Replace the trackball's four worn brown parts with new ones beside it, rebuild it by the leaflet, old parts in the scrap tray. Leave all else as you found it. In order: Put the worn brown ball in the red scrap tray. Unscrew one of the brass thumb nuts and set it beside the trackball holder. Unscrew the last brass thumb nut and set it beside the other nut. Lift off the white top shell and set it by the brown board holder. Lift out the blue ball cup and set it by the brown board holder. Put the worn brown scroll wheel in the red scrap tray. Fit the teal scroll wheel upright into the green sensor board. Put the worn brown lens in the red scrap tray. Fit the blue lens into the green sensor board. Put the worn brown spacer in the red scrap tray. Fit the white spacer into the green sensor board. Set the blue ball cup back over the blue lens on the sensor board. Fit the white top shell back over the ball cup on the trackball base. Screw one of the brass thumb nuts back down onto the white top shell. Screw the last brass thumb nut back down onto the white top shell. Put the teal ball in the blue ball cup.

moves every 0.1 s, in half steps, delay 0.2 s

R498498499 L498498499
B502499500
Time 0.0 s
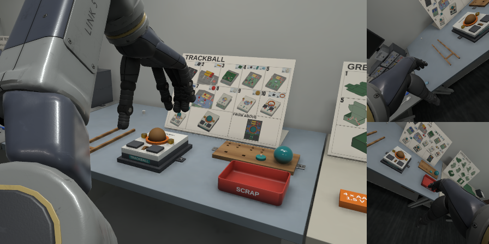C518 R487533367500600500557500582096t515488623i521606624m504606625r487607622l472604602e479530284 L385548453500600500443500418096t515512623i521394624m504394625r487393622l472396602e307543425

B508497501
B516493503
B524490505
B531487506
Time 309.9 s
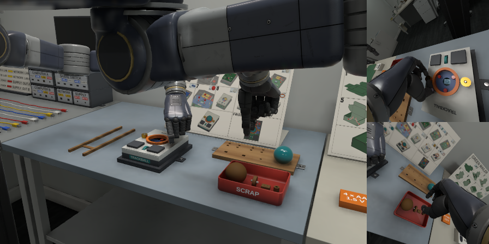C518 R538555413500600500548500588012t515528624i515566626m506544574r490540566l479539559e543496312 L492581453500600501502499600005t519467606i518439608m507455563r490458556l478458551e421525476

L497502495499574502500t500501500i500499500r500501500
L497502497500546500500t500502500i500498500r500501500
Lt500504501i500497500
L499500498i500497500
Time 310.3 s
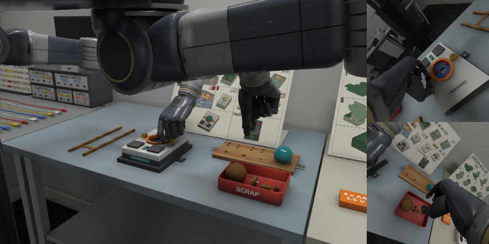C518 R539555413500600500548500588012t515528624i515566626m506544574r490540566l479539559e543496312 L492582453500600501569499572006t519468606i518439608m507455563r490458556l478458551e439520467

Lt500502500
Lt499500499i499498500m500501504r500502502l500501501
L497496497500484500500m500500506r500501506l501502505
L498496499500460500500t499500500m500500506r500501506l500501504
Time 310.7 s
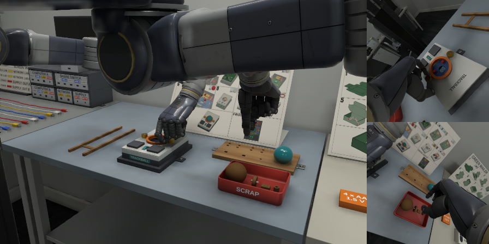C518 R538555413500600500548500588012t515528624i515566626m506544574r490540566l479539559e543496312 L492582453500600500572499570011t519472607i518436608m507455563r490458556l478458551e440520466

L498496501498432499500m500500506l500501503e451512531
L498496501498406499500m500501505r500500502l501502503
L499496504500392500500r500500502l501502503e403522546
L497496503500388500500m500500502r500500502
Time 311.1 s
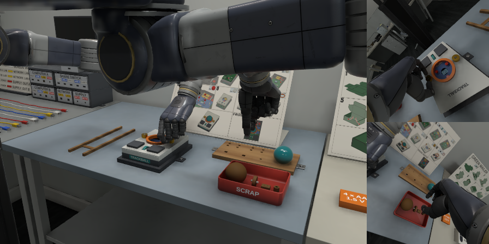C518 R539556413499600500548500588012t515528624i515566626m506544574r490540566l479539559e543496312 L492582453500600500549500587011t518471606i517434608m507456570r490460562l478460555e434522470

L498496501499388498500r500500502e388518533
L498496501499390498500r500500502l500499501
L498498501501398498500e406500515
L498498501501406498500l500499501e425478513
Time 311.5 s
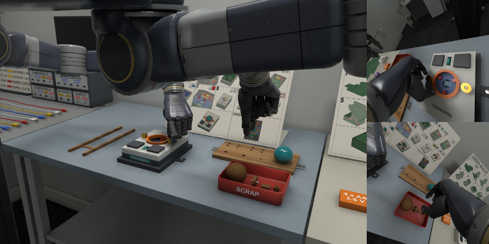C518 R538555413500600500548500588012t515528624i515566626m506544574r490540566l479539559e543496312 L492581454500600500460499592011t518471606i517434608m507456574r490460565l479462558e406527480

L496498501501414498500l500500501e444456512
L496500501498420499500
L496500499498426499500e480472504
L495500496500428500500e486516498
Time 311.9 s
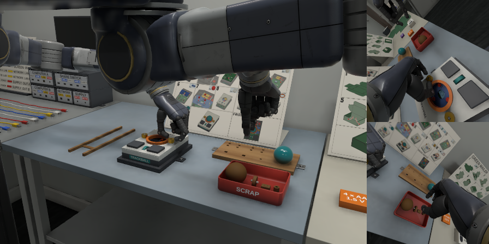C518 R538555413500600500548500588012t515528624i515566626m506544574r490540566l479539559e543496312 L492581454499600501411499545011t518471606i517434608m507456574r490460566l479461559e394519483

L495500496500424500500e493568488
L498498499501420498500e507602475
L498498501501414498500e528602469
L496500501500402500500
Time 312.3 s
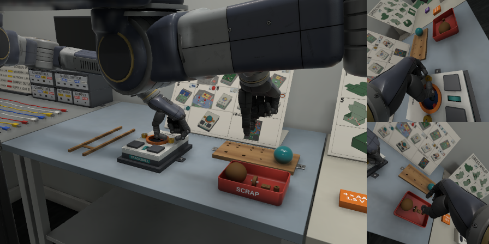C518 R539555413500600500548500588012t515528624i515566626m506544574r490540566l479539559e543496312 L491581454499600500400499499011t518471606i517434608m507456574r490460566l479461559e392525482

L496502501499394502500t500495500i501505500
L496502499501390502500
L495504496501396502500i501505500e603524462
L495504496501416502500t500502500i500503500
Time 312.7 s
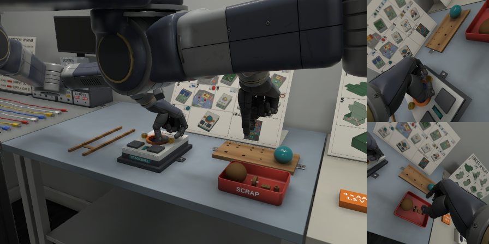C518 R538555413500600500548500588012t515528624i515566626m506544574r490540566l479539559e543496312 L491581454501600499425500434010t518471606i517435608m507456574r490460566l479461559e402542476

L496504499501448502500t501500499i500502499
L496504499501496502500t501498498i500503498m500500498r500500497l500499498
L496504501501544502500m500500497l501500497e463488520
L498502501499582502500t501496499i501504499m500500497r500500497l501500497
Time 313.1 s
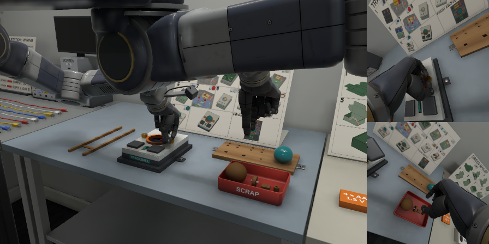C518 R539556413499600500548500588012t515528624i515566626m506544574r490540566l479539559e543496312 L491581454501600500476500403007t517469606i518440608m507456574r490460566l479461559e418546469

L498502501499602502500m500500497r500500497l501500498e401476537
L499502502500612500500t499497499m500500497l500499498
L500504500500610500500m500500497r500499498e413460526
L500504500500602500500e438442525
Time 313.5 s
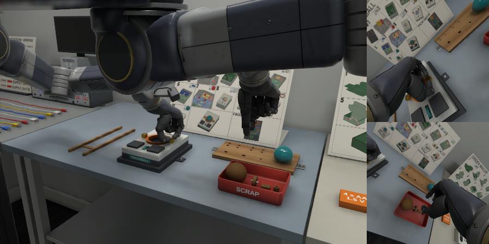C518 R538555413500600500548500588012t515528624i515566626m506544574r490540566l479539559e543496312 L491581454500600500424500435005t519468606i518439608m507456570r490460562l479461556e400541476

L498504499500594500500t499497499i501506497m500500497r500499498l500499498e465420527
L498504499500586500500e489414524
L500502500498576499500t499496498i501507496m500500497r499499497l500499498e504442514
L500502500498572499500
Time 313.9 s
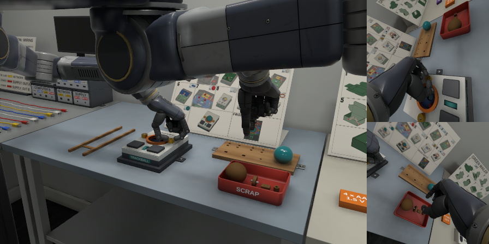C518 R538555413500600500548500588012t515528624i515566626m506544574r490540566l479539559e543496312 L492581454500600501400500496005t519468606i518439608m507456567r490459560l479460555e392530481

L500502500501578498500m500499498r500499498l500499498e526516497
L501502498501586498500
L501502498498592499500e563518492
L501502498498600499500t498496499m500500499r499499499
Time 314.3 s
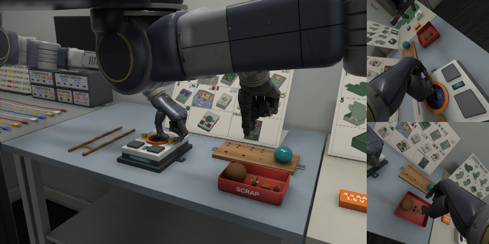C518 R538555413500600500548500588012t515528624i515566626m506544574r490540566l479539559e543496312 L492582454500600501414499550005t519467605i518439608m507456564r490458557l478459552e395524482

L501502496500608500500e604496481
L499502496500612500500
L499502496498614499500e616480462
L499502496498614499500
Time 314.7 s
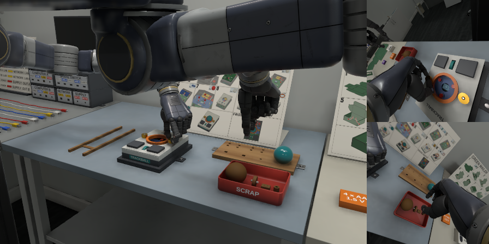C518 R538555413500600500548500588012t515528624i515566626m506544574r490540566l479539559e543496312 L492582454500600501479499598005t519467605i518439608m507455563r490457556l478458551e418525478

L497502495500608500500t499498499i501505497
L497502495500588500500t499499500i500502499e571480457
L497500495499556502500t500501500i500499500
L499500498498508501500t500503500i500498500
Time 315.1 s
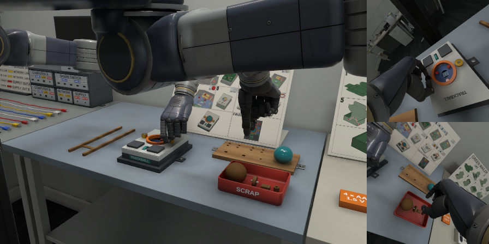C518 R539555413500600500548500588012t515528624i515566626m506544574r490540566l479539559e543496312 L492582453501600501549499587005t519467605i518439608m507455563r489457556l478458551e434522470

L499498498498462499500t500504501i500496500
L498498501501422498500t500503500e438514538
L498496501500400500500m500501502r500501502l500501501
L498494501498390499500t499500500m500501506r500502503l500502503e399522545
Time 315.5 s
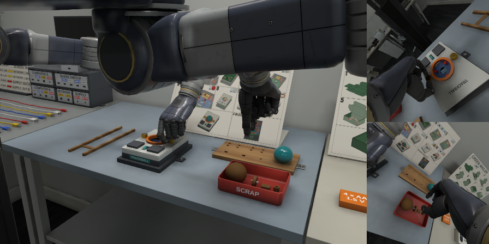C518 R539556413499600500548500588012t515528624i515566626m506544574r490540566l479539559e543496312 L492582453500600500557500582009t519470606i518437608m507455563r489457556l478458551e436521469

L499494502499388498500r501503505l501502506
L498496501499388498500t499500501m500500506r500501506l500501504e386514531
L498496501499392498500m499500506l500500502
L496498499499400498500r500500504l500500502e412488515
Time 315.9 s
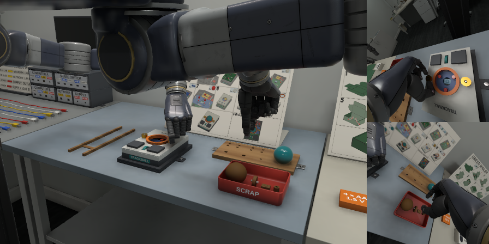C518 R538555413500600500548500588012t515528624i515566626m506544574r490540566l479539559e543496312 L492581454500600501482499598011t518471606i518435608m507456568r490459559l478460554e416525478

L496498499499410498500m500500503e438462513
L496498501500418500500
L496500501500426500500m500500501r500500501l501500501e475448507
L496500499498434499500l501500501
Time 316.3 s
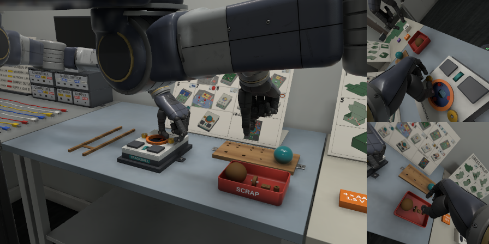C518 R538555413500600500548500588012t515528624i515566626m506544574r490540566l479539559e543496312 L492581454500600501415499553011t518471606i518435608m506456573r490460565l478460558e395519483

L497500497498436499500e491496502
L497500497500430500500e493554496
L496498499500424500500l500501501e502596486
L498498501501418498500e520612475
